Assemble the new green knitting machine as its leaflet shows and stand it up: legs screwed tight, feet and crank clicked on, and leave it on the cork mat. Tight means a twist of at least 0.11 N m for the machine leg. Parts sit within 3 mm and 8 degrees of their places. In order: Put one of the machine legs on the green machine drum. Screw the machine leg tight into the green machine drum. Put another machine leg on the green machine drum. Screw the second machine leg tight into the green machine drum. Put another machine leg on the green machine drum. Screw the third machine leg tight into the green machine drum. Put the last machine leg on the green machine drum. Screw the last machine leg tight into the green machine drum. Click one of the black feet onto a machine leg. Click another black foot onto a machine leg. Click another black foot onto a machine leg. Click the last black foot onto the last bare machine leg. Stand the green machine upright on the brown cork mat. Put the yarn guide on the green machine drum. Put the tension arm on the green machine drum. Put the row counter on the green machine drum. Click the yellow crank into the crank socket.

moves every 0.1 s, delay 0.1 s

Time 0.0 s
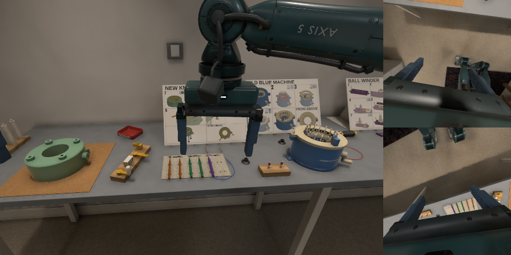C527 R511552325500600499400500504110e579508296 L400551320499600501600501496110e377507249 E503527

hold
R500498500 L500498500
R500491500e500491500 L500491500e500491500
R500483500e500482500 L500483500e500482500
R500476500e500477500 L500476500e500477500
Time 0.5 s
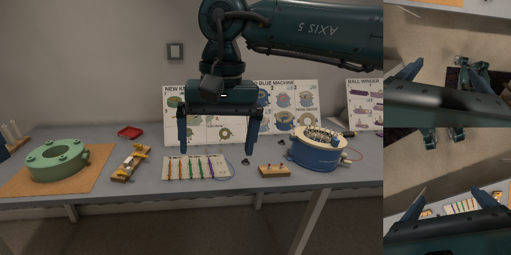C527 R511551325500600499400500504110e579509296 L400550320499600501600501496110e377508249 E503527

R500473500e499476499 L500472500e501476500
R500476500e499478500 L500475500e501477500
R500477500e500478500 L500477500e501477500
R500479500e500479500 L500480500e500479500
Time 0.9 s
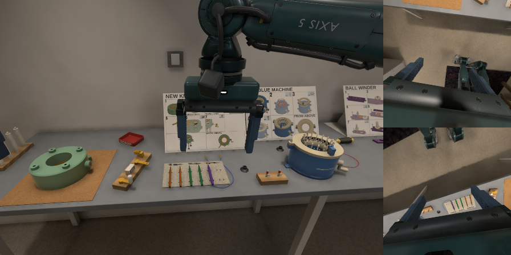C527 R511550325500600499400500504110e579508296 L400549320499600501600501496110e377507249 E503527

R500479500e500479500 L500479500e500479500
R500482500e500480500 L500481500e499481500
R500486500e501482501 L500486500e498482500
hold
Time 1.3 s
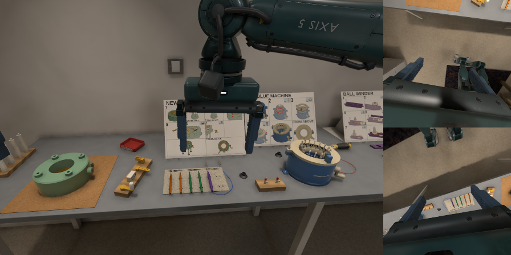C527 R511550325500600499400500504110e579508296 L400549320499600501600501496110e377507249 E503527

hold
hold
hold
hold
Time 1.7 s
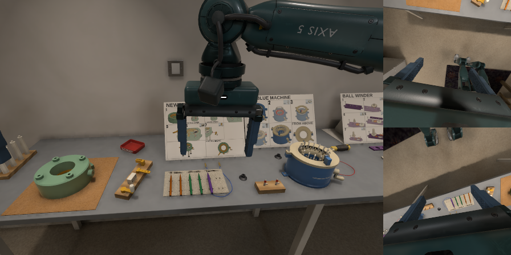C527 R511552325500600499400500504110e579508296 L400551320499600501600501496110e377507249 E503527

L494507500502502505500
L488517501505504510500
L482525502508508515500
L479528504510511518500
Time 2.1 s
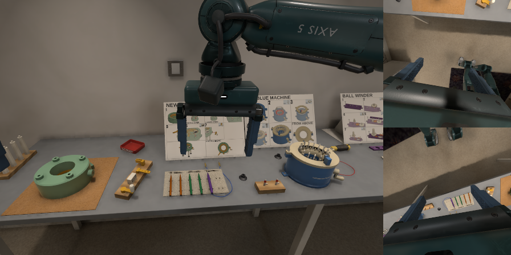C527 R511552325500600499400500504110e579508296 L396556320490599506599511492110e376508248 E503527

L481525506512513519500
L486520509513514519500
L490515512514516518500
L494510514514518517500
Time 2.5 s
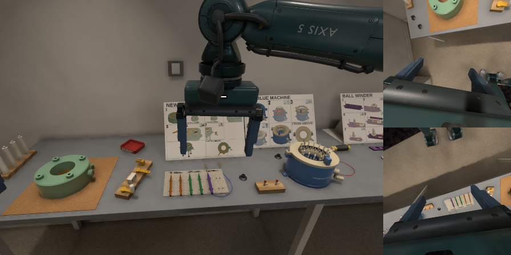C527 R511552325500600499400500504110e579508296 L389565323466590527589540478110e372516243 E503527

L498504517515519516500
L503499519516520515500
L507494519517521515500
L510491519518522514500
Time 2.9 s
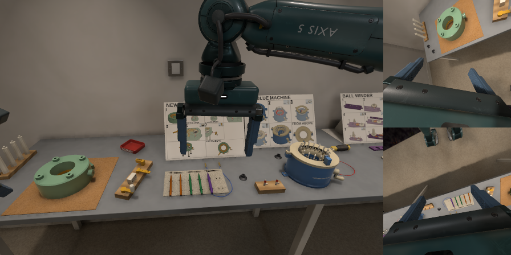C527 R511552325500600499400500504110e579508296 L388567331459571557568565467110e368525239 E503527

L512487519517522513500
L513484518516521512500
L514482516516521513500
L515482514515521513500
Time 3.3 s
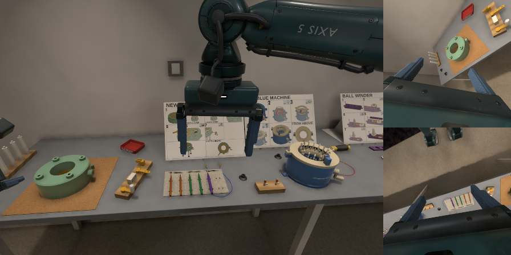C527 R511552325500600499400500504110e579508296 L393561338469547583543585468110e369523232 E503527

L515483512513521512500
L514484511513522513500
L514486508512522514500
L515490506510523515500
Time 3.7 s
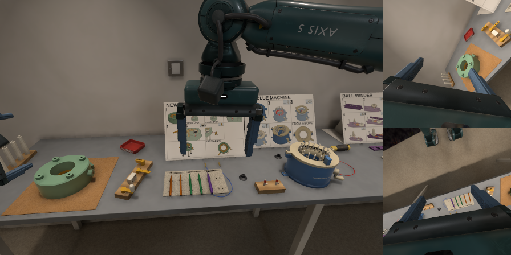C527 R511552325500600499400500504110e579508296 L400554343491525596516596477110e370522227 E503527

L516497504507524515500
L516504502505525516500
L518512498503526517500
L520519496501526517500
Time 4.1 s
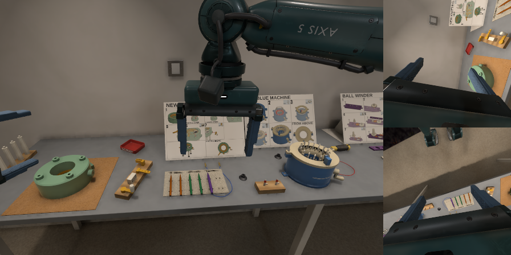C527 R511552325500600499400500504110e579508296 L406554345520517596486598485110e369526224 E503527

L523525494498526517500
L526529492496527516500
L528531490495527516500
L528531488495526516500
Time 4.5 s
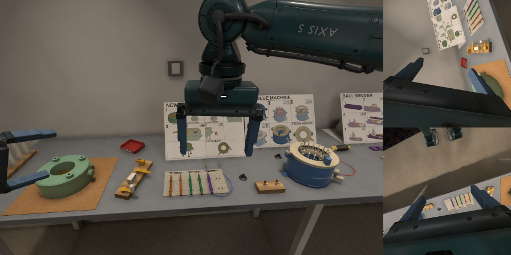C527 R511552325500600499400500504110e579508296 L416565342550529582458590493110e367533227 E503527

L528531487494526517500
L528529486494526517500
L526527485494525517500
L524524485495525517500
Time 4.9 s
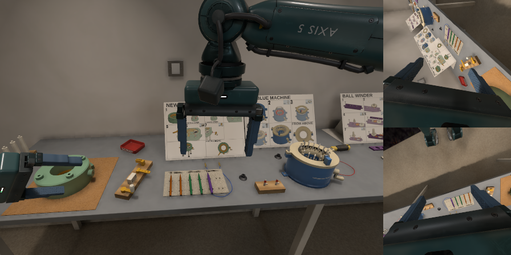C527 R511552325500600499400500504110e579508296 L428577337566550556436577507110e366537236 E503527

L520521485495524517500
L517519485495524519500
L513515486496523520500
L510512487497522520500
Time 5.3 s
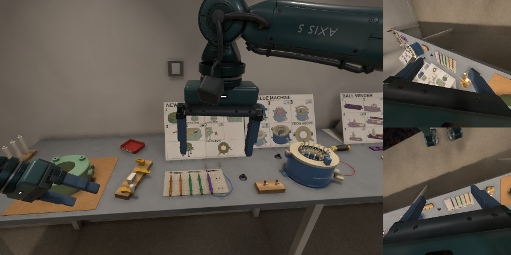C527 R511552325500600499400500504110e579508296 L437586331565571528424559527110e366549247 E503527

L507509488498521521500
L503506490498521522500
L499503491498521523500
L496499493498520524500
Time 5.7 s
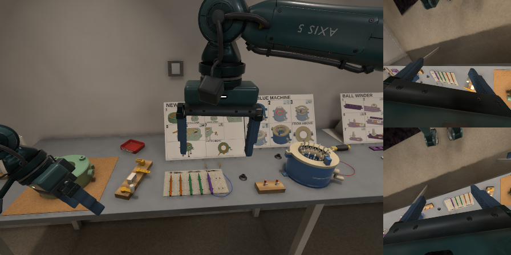C527 R511552325500600499400500504110e579508296 L439590326545589508421535549110e371560261 E503527

L493494495499519525500
L490490496500518525500e516493531
L490490498500513522500e510483523
L492491499501509516500e506483515
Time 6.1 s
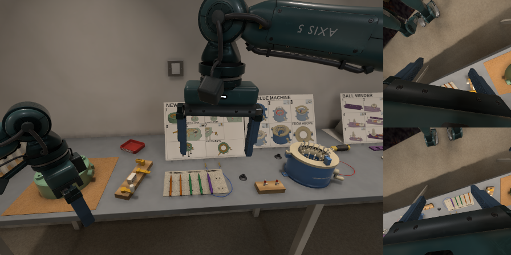C527 R511552325500600499400500504110e579508296 L436587324512599500428508569110e378561275 E503527

L495494500501505509500
L498497500500502503500
hold
hold
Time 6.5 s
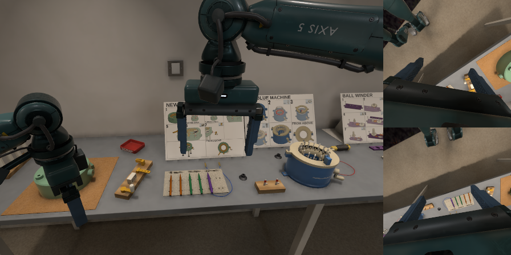C527 R511551325500600499400500504110e579508296 L434585324500600500432500574110e380556280 E503527

E500502
E498519
E494547
E490573
E489582
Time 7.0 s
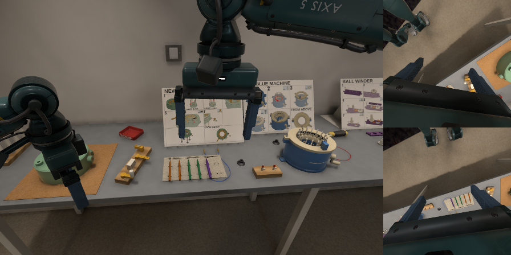C533 R510549326500600499400500503110e578505297 L433582324500600500431500573110e379554279 E502533

E491566
hold
hold
hold
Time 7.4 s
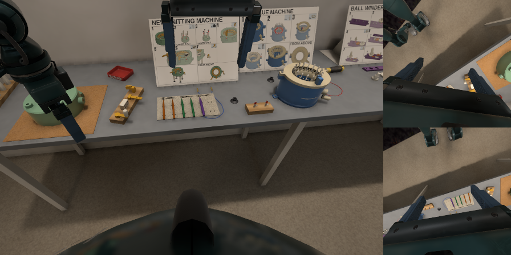C548 R506544329500600499400500500110e575500303 L429577324500600500429500570110e377549277 E500548

hold
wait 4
B502502500
B504506500
B506509500
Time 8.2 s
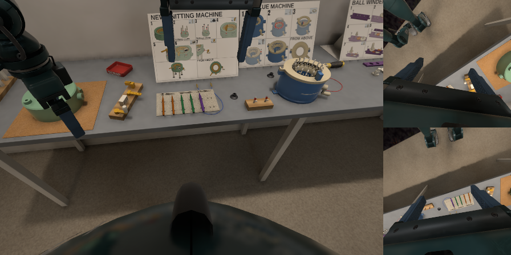C549 R506544329500600499400500499110e575500303 L429577324500600500429500570110e377548277 E500549

B507512500
B509514500
B511517500
B512519500
